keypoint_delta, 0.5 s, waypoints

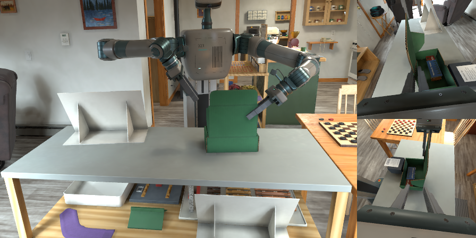R 61 316 1246, 55 83 7, -5 12 -99, 48. L 298 405 1213, -77 64 4, 5 0 100, 9. Base. Camera 1401, -1 32 95, 100 4 0

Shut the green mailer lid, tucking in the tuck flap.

R607462401421518542421537536 L501500500499500490500500508 B500500500
